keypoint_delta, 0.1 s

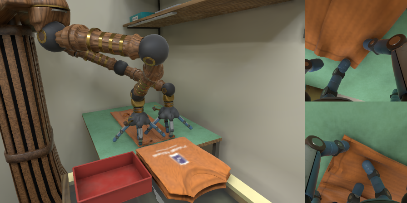R -92 536 1033, -1 100 0, -17 0 98, 44, tips 0 -32 178, 146 0 157, 0 32 179, -146 0 157. L 89 535 1123, 1 100 1, -18 -1 98, 44, tips 0 32 179, 146 0 157, 0 -31 178, -146 0 158. Base. Camera 1377, -1 28 96, 100 3 0

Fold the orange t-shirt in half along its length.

R500502500501501495499501504t500499501i500500500m500500500r500500500 L500502501499500504501500495t500500500i500500500m500499501r500500500 B500500500
